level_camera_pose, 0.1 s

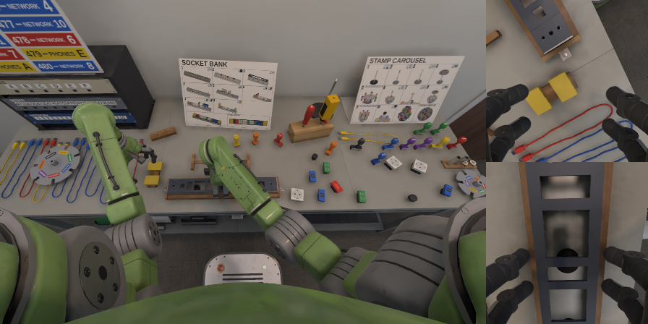R -82 755 320, 0 100 0, 2 0 -100, 71, tips 18 -44 147, 18 44 146, -18 44 146, -18 -44 146. L -360 631 331, 0 100 0, -52 0 -86, 75, tips 18 46 147, 18 -46 147, -18 -46 146, -18 46 147. Base. Camera 801, 0 87 49, 100 0 0
R480689330500600500502500400071t500500500i500500500m500500500r500500500 L410658333500600500448500414075t500500500i500500500m500500500r500500500 B500500500

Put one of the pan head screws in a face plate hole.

R480685330500600500502500400072 L410658333500600500448500414076r500501500
